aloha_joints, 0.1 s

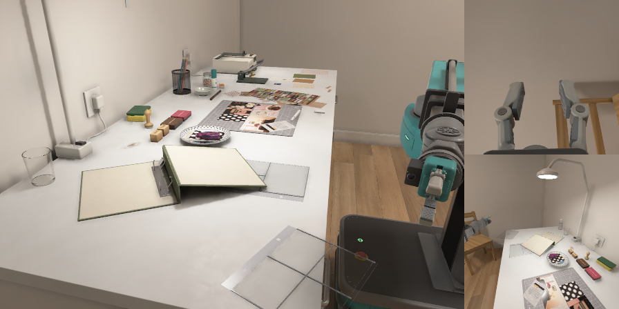R joints -77 40 62 92 4 -2, 237 754 931, 29 96 0, 0 0 -100, 34. Torso joints 431. Camera 381 1228 1200, 24 -87 -42, -96 -26 0
[-1.343, 0.040, 0.062, 1.600, 0.063, -0.031, 0.49, 0.431]

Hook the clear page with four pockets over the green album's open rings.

[-1.364, 0.031, 0.053, 1.582, 0.240, -0.013, 0.49, 0.431]
